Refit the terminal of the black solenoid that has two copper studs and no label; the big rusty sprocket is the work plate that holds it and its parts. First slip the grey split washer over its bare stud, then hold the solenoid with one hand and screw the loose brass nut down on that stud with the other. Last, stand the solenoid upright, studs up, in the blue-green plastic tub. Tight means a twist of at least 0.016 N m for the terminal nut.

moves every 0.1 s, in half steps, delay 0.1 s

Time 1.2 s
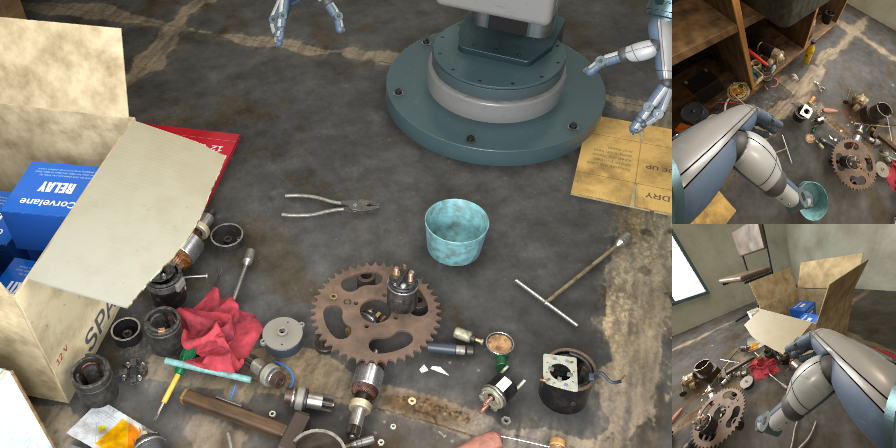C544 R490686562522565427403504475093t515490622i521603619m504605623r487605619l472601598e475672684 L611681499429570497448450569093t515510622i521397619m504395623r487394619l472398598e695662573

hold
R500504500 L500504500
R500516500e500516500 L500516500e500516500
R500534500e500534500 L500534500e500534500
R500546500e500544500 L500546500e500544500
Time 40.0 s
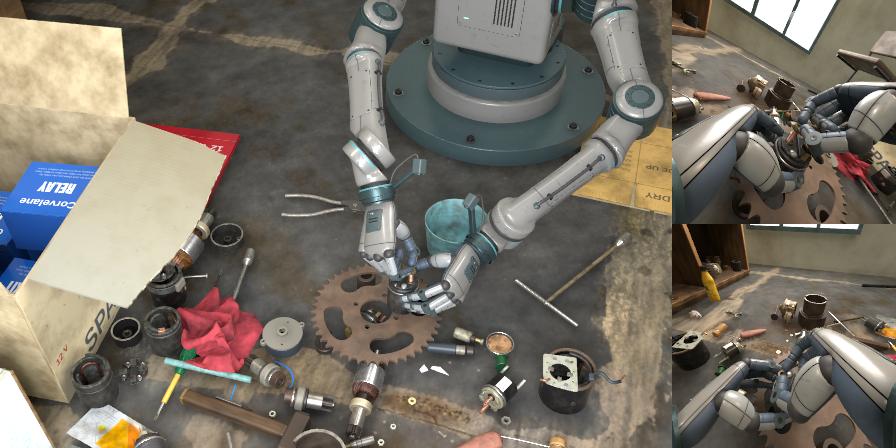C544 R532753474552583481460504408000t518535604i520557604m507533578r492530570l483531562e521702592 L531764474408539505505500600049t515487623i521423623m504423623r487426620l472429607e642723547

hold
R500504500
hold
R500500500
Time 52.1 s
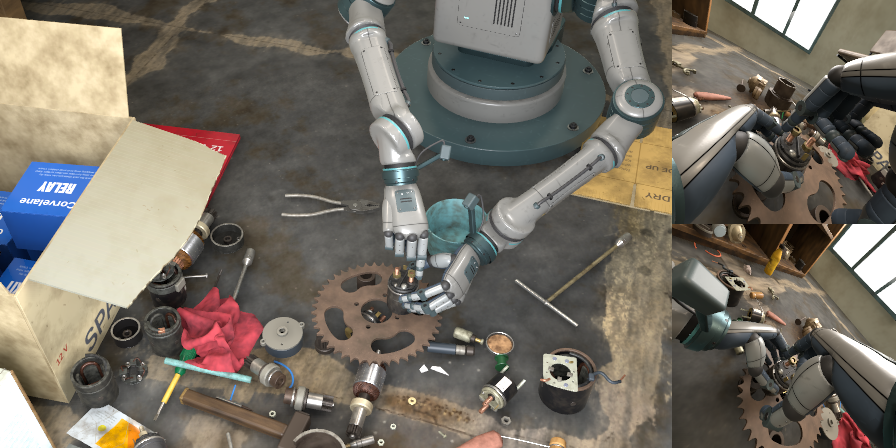C544 R533753485500600496510496401050t515500622i516596621m506536587r491531578l482532570e516689594 L531764474408539505505500600049t515486623i521422623m504422623r487425620l472429607e642722547

R492500494
R484502488i499500500
R480502493
R480502500i499498500
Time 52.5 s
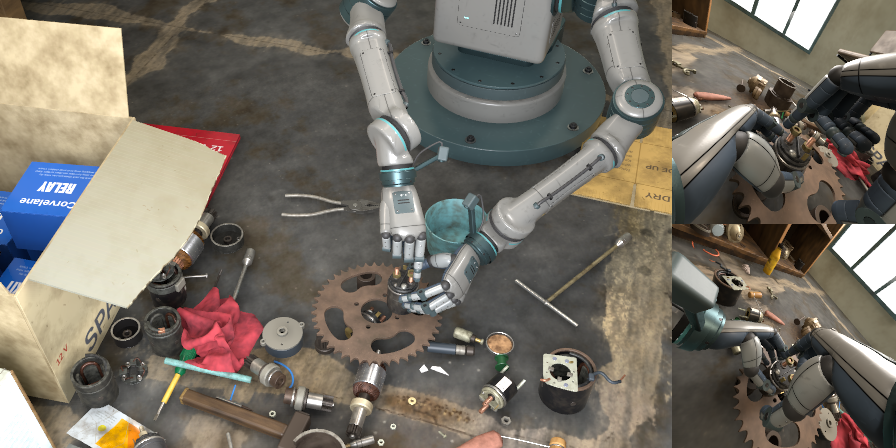C544 R532753483500600496510496401051t515500622i516597621m506536587r491531578l482532570e517691594 L531764474408539505505500600049t515486623i521422623m504422623r487425620l472429607e642723547

R481500506
R486500512
R493498517i500497501
R500500520
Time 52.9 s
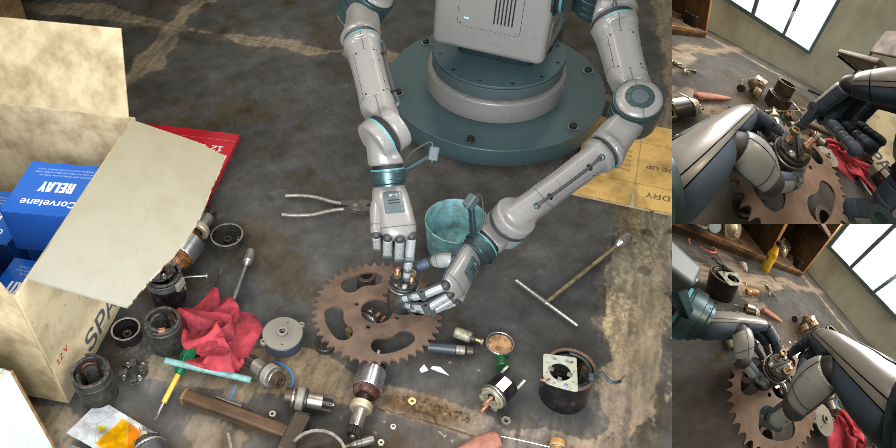C544 R528753484500600496510496401051t515500622i515596620m506536587r491531578l482532570e515690595 L531764474408539505505500600049t515486623i521422623m504422623r487425620l472429607e642723547

R510498517
R515500513i501500500
R520500507i501501500
R522500501
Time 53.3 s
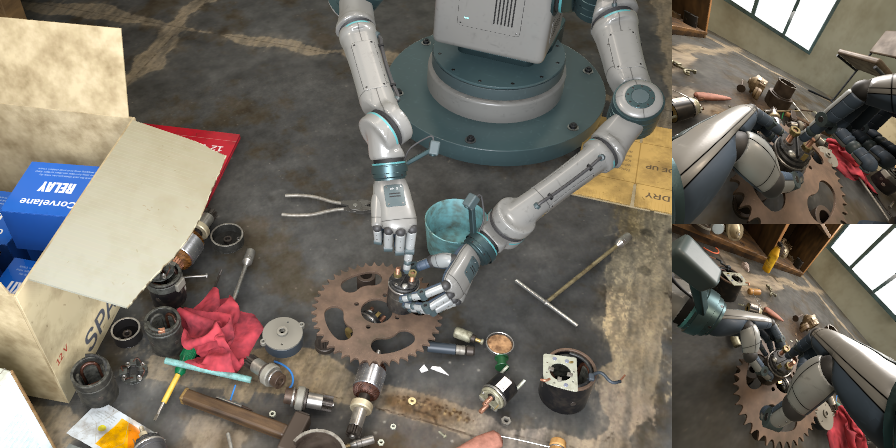C544 R529753488500600496509496401049t515500622i514593621m506536587r491531578l482532570e512686597 L531764474408539505505500600049t515486623i521422623m504422623r487425620l472429607e642723547

R520500493
R514500488i500504499
R507502483i500506499
R500502480i500505499
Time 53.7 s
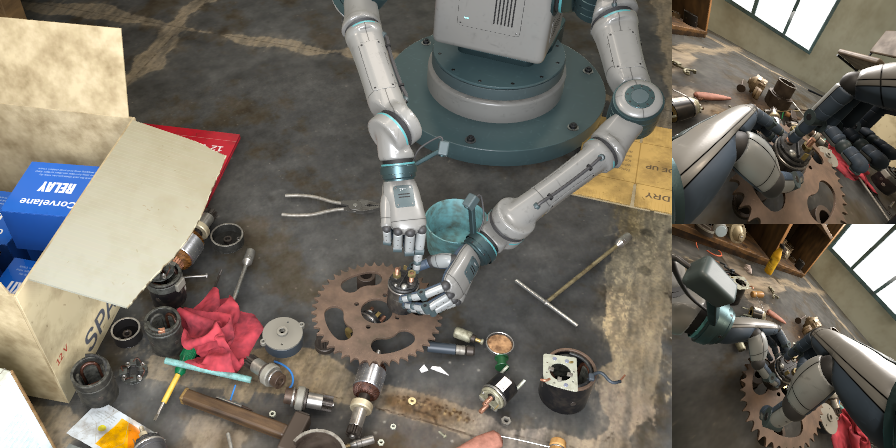C544 R533753487500600496510496401048t515500622i516592622m506536587r491531578l482532570e514686596 L531764474408539505505500600049t515486623i521422623m504422623r487425620l472429607e642723547

R491502481i500504499
R485502487
R480502493i499501500
R480500500i499499500
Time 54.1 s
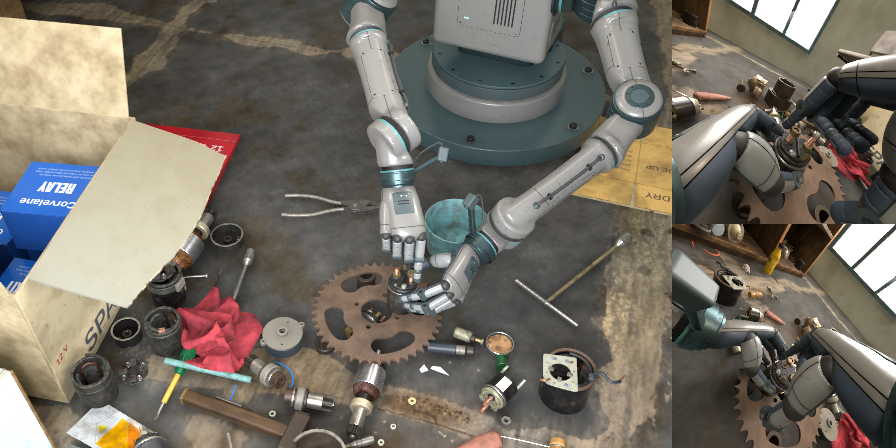C544 R532753483500600496510496401051t515500622i516598620m506536587r491531578l482532570e518691594 L531764474408539505505500600049t515486623i521422623m504422623r487425620l472429607e642722547

R482500507i499498500
R486500512i499497501 Lt502467489m500514497r501505500
R493500517i500497501
R499500519i500496501
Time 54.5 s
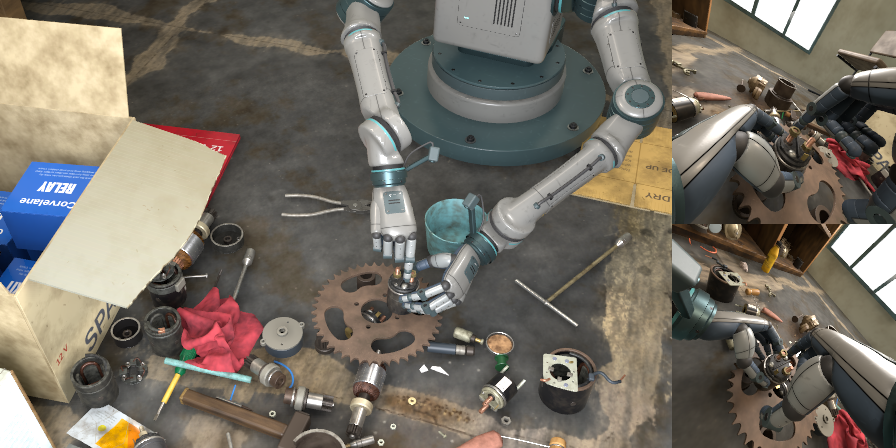C544 R528753484500600496510496401051t515500622i515597620m506536587r491531578l482532570e515690595 L531764474408539505505500600049t515486623i521422623m504422623r488425620l472429607e642723547

R508498516 Lr500507499
R515500513e488490509
R520500507i501500500e495496506
R520502503e506496499
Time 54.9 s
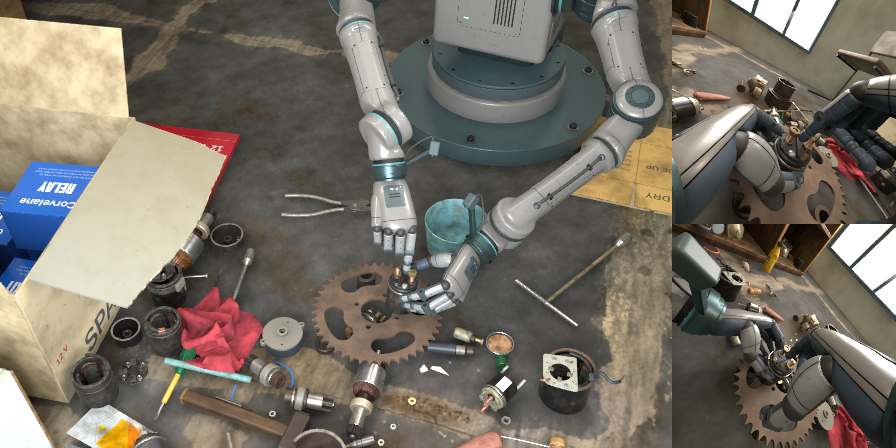C544 R529753488500600496510496401049t515500622i514593621m506536587r491531578l482532570e511686597 L531764474408539505505500600049t515486623i522422623m504422624r487425620l472429607e642723547

R519500494i501501500
R515500486i501500500
R507500483i501501500
R500502480i500503499 L500500500
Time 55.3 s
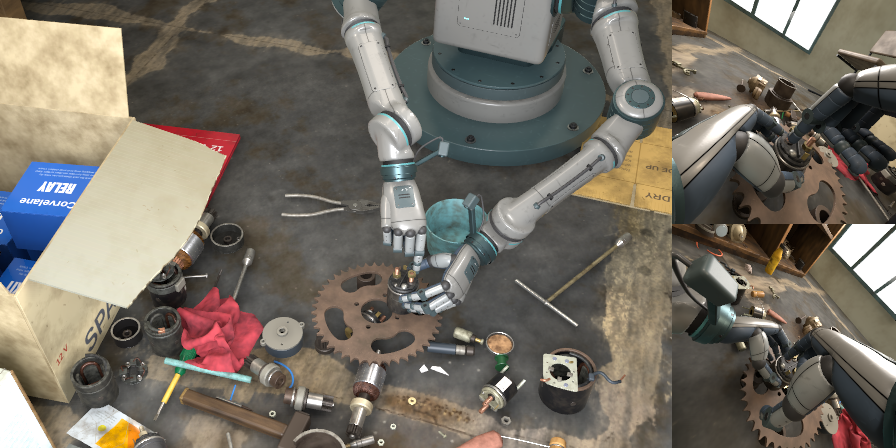C544 R533753487500600496510496401048t515500622i516591622m506536587r491531578l482532570e514687596 L531764474408539505505500600049t516486623i521422623m504422624r487425620l472429607e642723547

R491502481i500502500
R485502487
R480502493i499499500
R478500499i499500499
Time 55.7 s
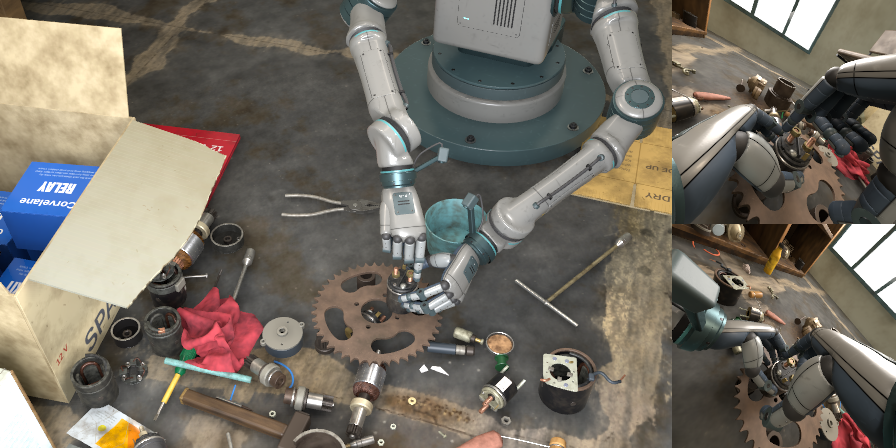C544 R532753483500600496510496401049t515500622i516594621m506536587r491531578l482532570e517691594 L531764474408539505505500600049t516487623i521422623m504422624r487426620l472429607e642723547

R480500507
R485500514i499497500
R494500515
R501500518i500496501
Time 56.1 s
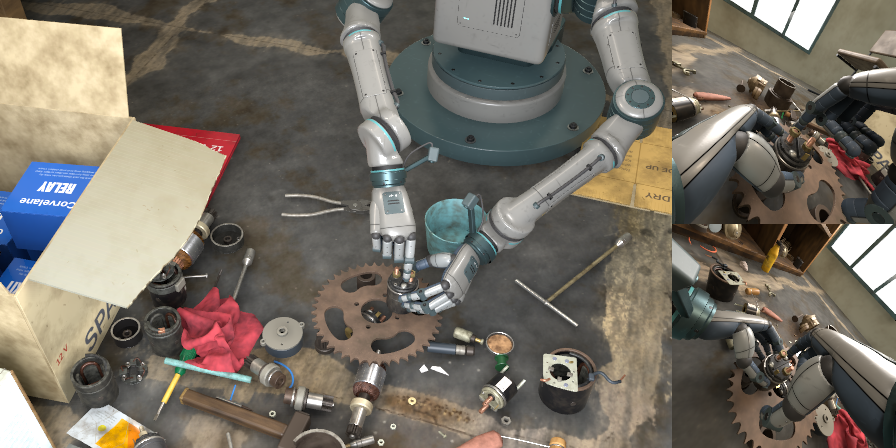C544 R528753485500600496510496401050t515500622i515596620m506536587r491531578l482532570e515690595 L531764474408539505505500600049t516487623i521422623m504422624r487426620l472429607e642723547

R509500519i500495501
R514500515i501493502
R520500507i501492501
R522500501i501498501
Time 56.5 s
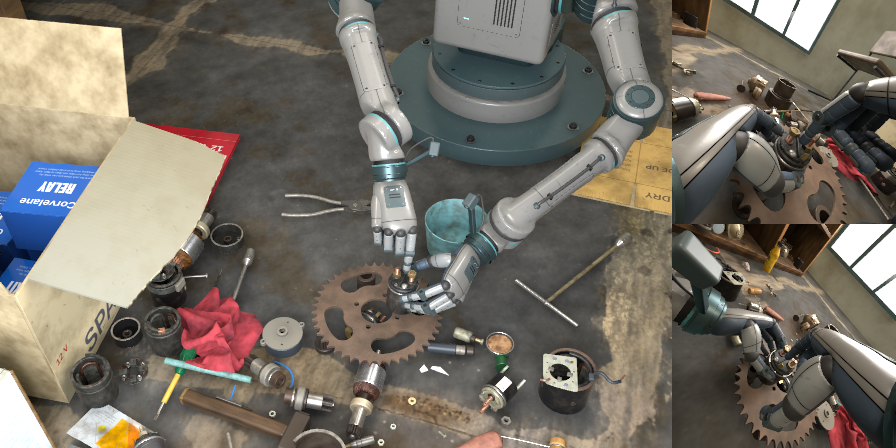C544 R529754488500600496510496401048t515500622i515590622m506536587r491531578l482532570e512686597 L531764474408539505505500600049t516487623i521422623m504422624r487426620l472429607e642723547

R518500493i500504500
R512500487i500506499 Lt500466488m500513496r501506499
R507502483i500506499
R500500483i500505499
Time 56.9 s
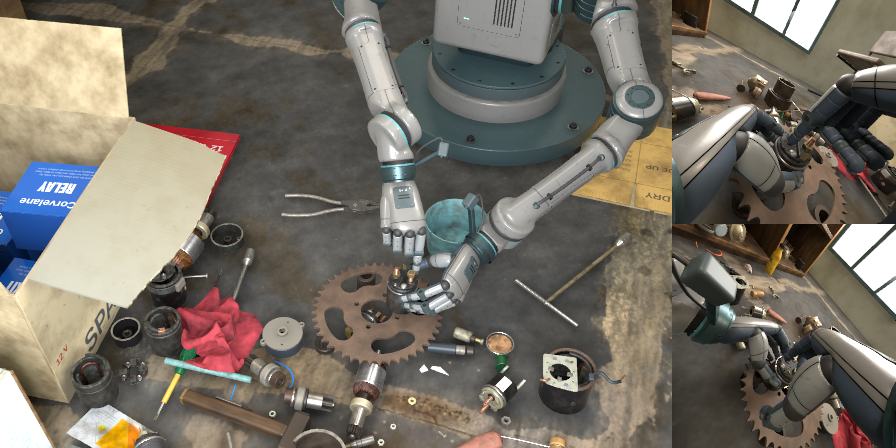C544 R533754487500600496510496401048t515500622i516590622m506536587r491531578l482532570e514686596 L531764474408539505505500600049t516487623i521422623m504422623r488426620l472429607e642723547

R498502489
Ri499504499
hold
Ri499501500
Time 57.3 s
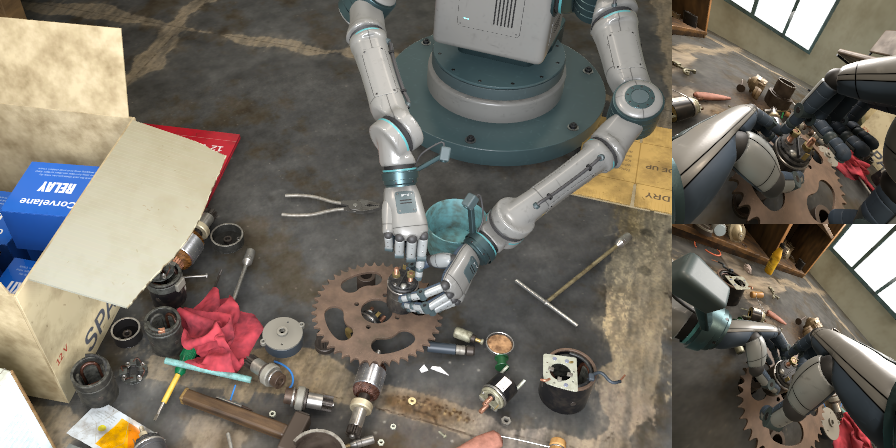C544 R533754485500600496510496401050t515500622i516595621m506536587r491531578l482532570e517689594 L531764474408539505505500600049t515487623i521422623m504422623r488425620l472429607e642723547

R498498499
R492498494
R485500489i499499500
R480502493
